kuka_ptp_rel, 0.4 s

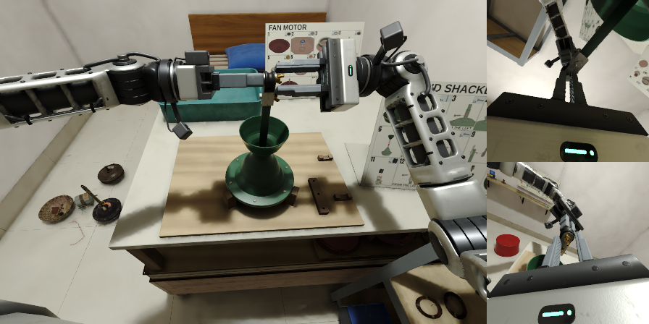R joints 46 18 -24 85 -62 79 -99, 463 -7 345, -21 98 0, 75 16 64, 28. L joints 80 58 -88 111 0 24 106, 452 39 345, 21 -98 -1, 89 19 -40, 9. Torso joints 462. Base. Head 8 49. Camera 117 11 513, 65 10 -75, 15 -99 0

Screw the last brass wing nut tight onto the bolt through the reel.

R: PTP_REL {A1 -0.01, A2 -0.01, A3 -0.01, A4 -0.01, A5 0.00, A6 -0.01, A7 -0.16}
R: GRIP(0.0)
L: PTP_REL {A1 -0.10, A2 0.00, A3 0.11, A4 -0.02, A5 -0.13, A6 0.02, A7 0.11}
L: GRIP(0.2)
